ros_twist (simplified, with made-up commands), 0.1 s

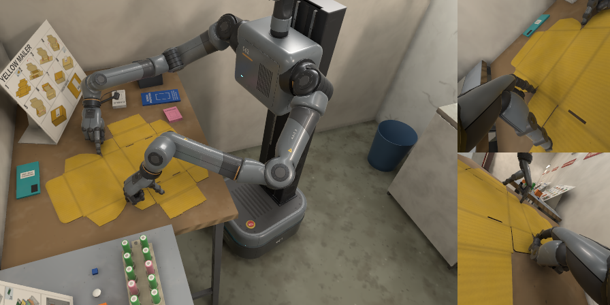R 667 -249 793, 12 22 -97, 49 84 25, 0, tips 35 77 94, 30 110 121, 6 40 64, -13 38 59. L 639 97 823, -15 5 -99, -94 31 16, 67, tips 17 13 122, 28 -98 126, 6 -44 75, -13 -40 66. Base. Camera 825 778 1743, -42 -55 -72, -82 57 5

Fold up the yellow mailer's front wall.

right_twist: {linear: {x: -0.050, y: 0.013, z: 0.109}, angular: {x: -0.06, y: 0.11, z: 0.35}}
right_gripper: {position: 0.000}
right_thumb: {thumb_x: 0.000, thumb_y: 0.000, thumb_z: 0.000}
right_index: {index_x: 0.000, index_y: 0.000, index_z: 0.000}
right_middle: {middle_x: 0.000, middle_y: 0.000, middle_z: 0.000}
right_ring: {ring_x: 0.000, ring_y: 0.000, ring_z: 0.000}
left_twist: {linear: {x: -0.037, y: -0.020, z: 0.150}, angular: {x: 0.00, y: 0.00, z: 0.00}}
left_gripper: {position: 0.061}
left_thumb: {thumb_x: 0.000, thumb_y: -0.060, thumb_z: 0.010}
left_index: {index_x: 0.010, index_y: -0.070, index_z: -0.020}
left_middle: {middle_x: 0.000, middle_y: 0.000, middle_z: 0.000}
left_ring: {ring_x: 0.000, ring_y: 0.000, ring_z: 0.000}
cmd_vel: {linear: {x: 0.000, y: 0.000}, angular: {z: 0.00}}
